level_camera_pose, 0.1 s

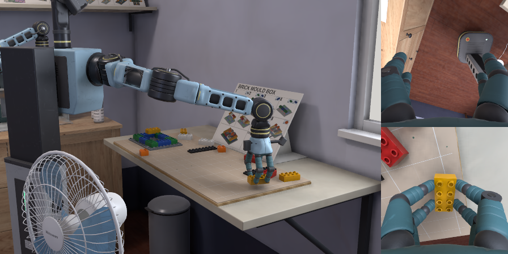R 216 461 1336, 0 100 0, 28 0 -96, 25, tips 19 -19 130, 19 22 131, -19 20 131, -19 -21 130. L -694 212 2082, 0 100 0, 83 0 -55, 112, tips 19 66 131, 19 -66 131, -19 -66 131, -19 66 131. Base. Camera 510, 0 22 98, 100 1 0
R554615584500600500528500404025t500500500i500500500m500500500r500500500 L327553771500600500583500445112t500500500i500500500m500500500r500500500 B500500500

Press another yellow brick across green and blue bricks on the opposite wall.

R547607595500600500531500405010t500525488i500462479m500462478r500536480 L326553771500600500583500445112
